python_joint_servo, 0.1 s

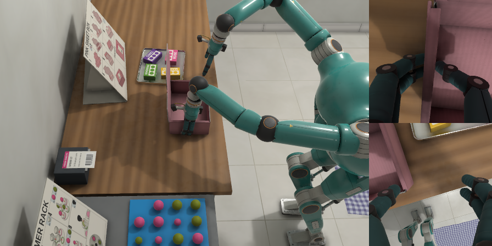R joints 150 78 -109 96 -78 79 -31, 591 -281 926, 23 -9 -97, -25 -97 3, 95, tips 0 -57 145, 12 55 147, -12 55 147. L joints 121 21 -61 40 -112 93 -48, 694 12 824, 18 7 -98, 0 -100 -7, 8, tips 0 15 143, 12 -11 145, -12 -11 145. Torso joints 316. Base. Camera 780 1123 2094, -5 -67 -74, -100 4 3
right.servo_j([2.613, 1.362, -1.902, 1.680, -1.357, 1.381, -0.543])
right.gripper.move(0.095)
right.move_thumb(0.000, -0.057, 0.145)
right.move_index(0.012, 0.055, 0.147)
right.move_middle(-0.012, 0.055, 0.147)
left.servo_j([2.107, 0.370, -1.068, 0.695, -1.949, 1.631, -0.829])
left.gripper.move(0.008)
left.move_thumb(0.000, 0.015, 0.143)
left.move_index(0.012, -0.011, 0.145)
left.move_middle(-0.012, -0.011, 0.145)
torso.move(0.316)
base.move(0.000, 0.000, 0.000)

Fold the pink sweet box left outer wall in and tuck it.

right.servo_j([2.565, 1.317, -1.913, 1.487, -1.358, 1.386, -0.548])
right.move_thumb(0.000, -0.056, 0.145)
left.servo_j([2.103, 0.372, -1.068, 0.701, -1.949, 1.630, -0.826])
left.gripper.move(0.009)
left.move_thumb(0.000, 0.014, 0.143)
torso.move(0.317)
